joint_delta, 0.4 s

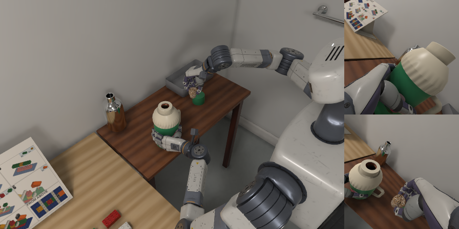R joints 76 39 -67 107 54 -83 52, 588 -121 243, 0 1 -100, 98 18 1, 30, tips 16 23 125, 22 69 126, 4 67 125, -12 61 121, -27 63 109. L joints 23 18 -58 97 -46 -63 160, 609 27 87, 80 -54 -25, -56 -83 -2, 96, tips 18 13 122, 23 -109 122, 6 -108 125, -11 -107 122, -28 -105 102. Torso joints 668. Base. Camera 8 562 1010, 51 -48 -72, -71 -70 -3

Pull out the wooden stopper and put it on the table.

R403621501539473606455484t501521495i499484496m501494498r500500500l500500500 L497499501496506501503495t496458501i498534505m500525501r500516503l500500500
